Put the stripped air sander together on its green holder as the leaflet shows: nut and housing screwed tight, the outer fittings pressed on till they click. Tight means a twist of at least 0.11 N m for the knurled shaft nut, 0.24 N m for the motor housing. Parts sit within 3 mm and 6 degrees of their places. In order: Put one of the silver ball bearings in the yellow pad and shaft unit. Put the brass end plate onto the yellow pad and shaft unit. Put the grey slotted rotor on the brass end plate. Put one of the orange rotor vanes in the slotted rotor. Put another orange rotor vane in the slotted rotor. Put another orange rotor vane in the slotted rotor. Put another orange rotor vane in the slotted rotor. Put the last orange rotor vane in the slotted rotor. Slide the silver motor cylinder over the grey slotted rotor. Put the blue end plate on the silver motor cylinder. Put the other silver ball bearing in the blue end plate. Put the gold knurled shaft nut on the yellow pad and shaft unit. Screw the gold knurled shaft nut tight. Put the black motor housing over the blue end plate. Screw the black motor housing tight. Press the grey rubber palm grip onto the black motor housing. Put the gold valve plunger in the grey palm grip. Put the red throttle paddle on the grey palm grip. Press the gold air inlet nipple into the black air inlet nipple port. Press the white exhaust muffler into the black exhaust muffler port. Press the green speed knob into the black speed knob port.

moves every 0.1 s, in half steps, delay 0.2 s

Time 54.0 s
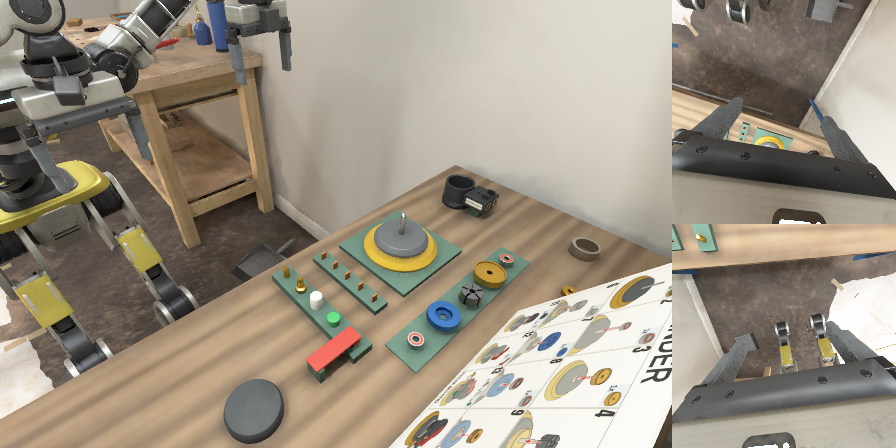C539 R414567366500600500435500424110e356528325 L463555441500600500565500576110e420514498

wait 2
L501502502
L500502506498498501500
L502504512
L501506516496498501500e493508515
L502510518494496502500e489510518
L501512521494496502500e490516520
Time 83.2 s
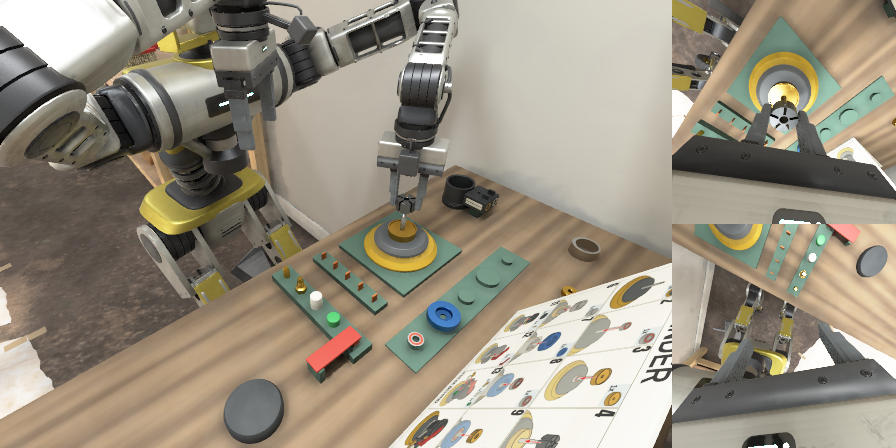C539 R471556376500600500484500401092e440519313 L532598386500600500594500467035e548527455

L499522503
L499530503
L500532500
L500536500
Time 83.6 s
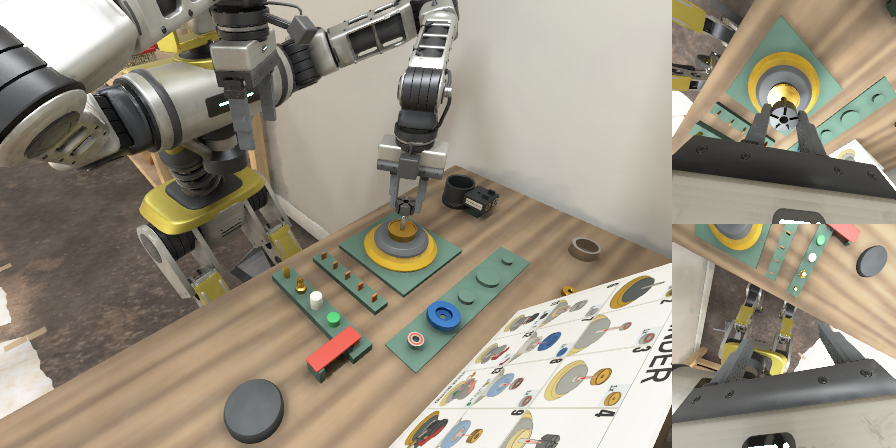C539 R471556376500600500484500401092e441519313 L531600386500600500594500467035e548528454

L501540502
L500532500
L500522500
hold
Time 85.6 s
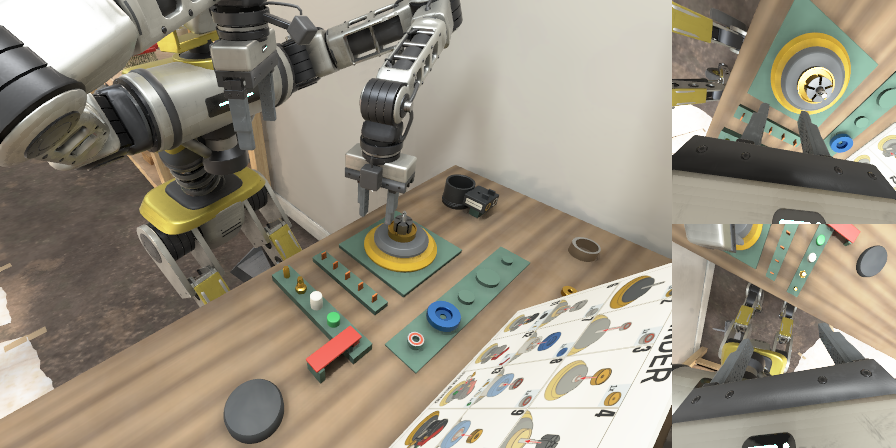C539 R471556376500600500484500401092e441519313 L513605382501600500584500445015e546528439

L422532483500530500500
L442522486500522500500
L465512491500514500500
L486506496
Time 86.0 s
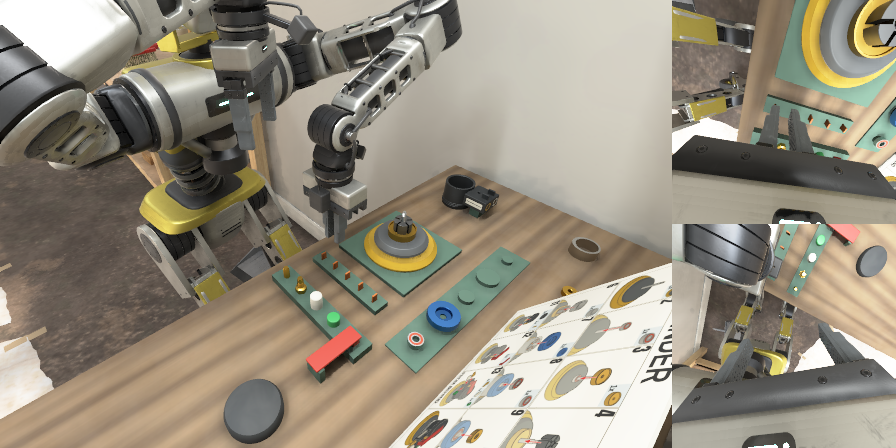C539 R471556376500600500484500401092e441519313 L496611378500600500570500428014e542530426

hold
hold
hold
hold
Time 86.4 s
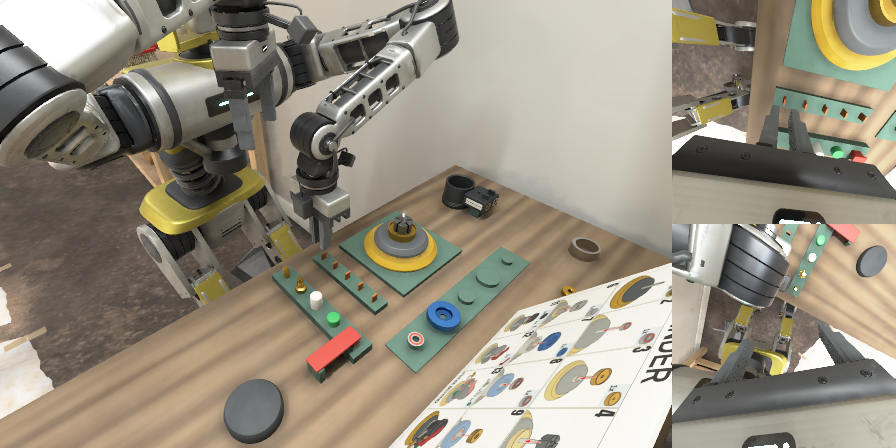C539 R471556376500600500484500401092e441519313 L492613376500600500565500424014e540531422

L500518500500498500500
L500536500
L500540500500498500500
L500532500
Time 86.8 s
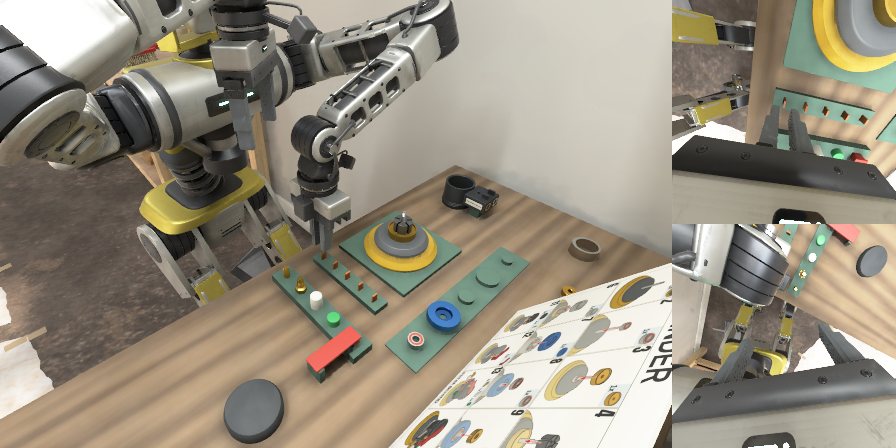C539 R471556376500600500484500401092e441519313 L492617376500600500566500425014e540533421

L500520500
hold
hold
L500500500498500501486
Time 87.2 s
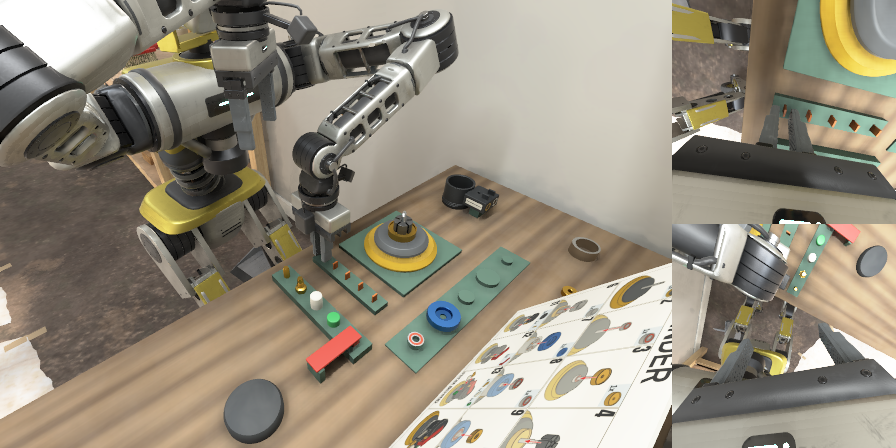C539 R471556376500600500484500401092e441519313 L492622377500600500566500425014e540536420

hold
hold
hold
L502496499
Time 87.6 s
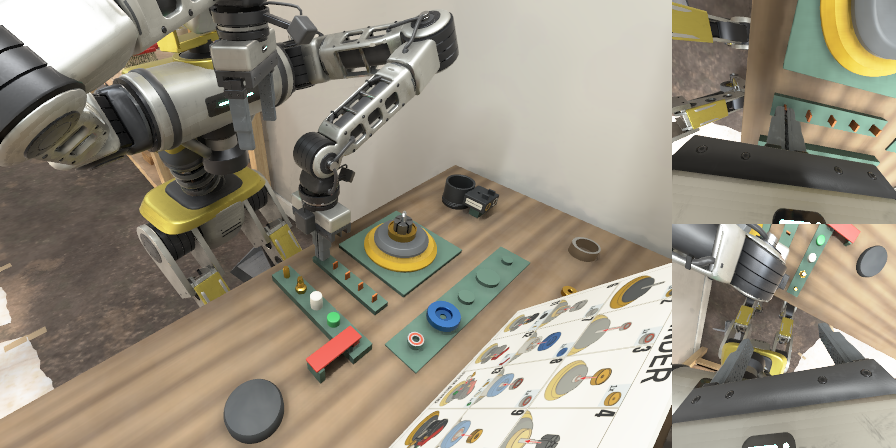C539 R471556376500600500484500401092e441519313 L492621377500600499566500425002e541536420

L506474500e499480511
L516450503e505468526
L548442509e516468552
L577446514e527478573
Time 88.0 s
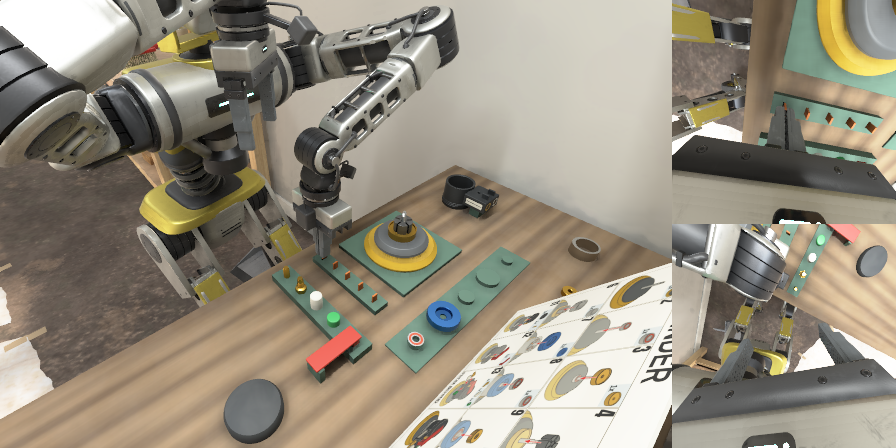C539 R471556376500600500484500401092e440519313 L494616377500600500566500425002e541532423

L594450516e529486583
L597452517502502499500e520486578
L594454516
L587456514
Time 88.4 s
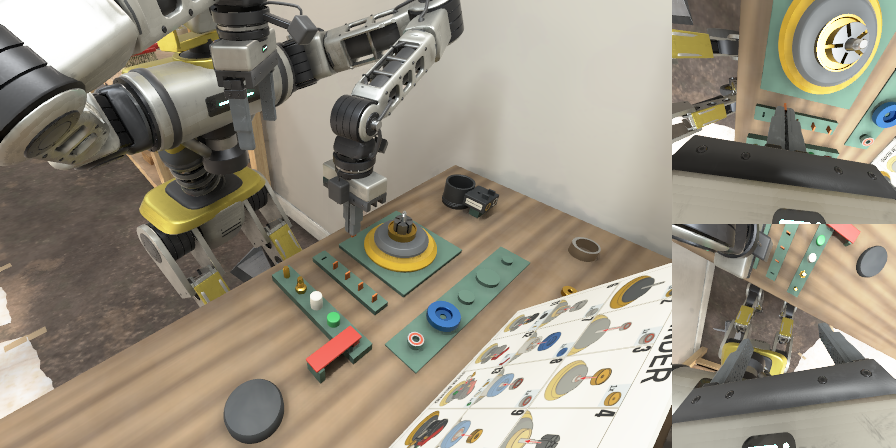C539 R471557376500600500484500401092e441519313 L512605380500600500566500425002e546528440

L569466510500500500500
L547476507
L525488504
hold
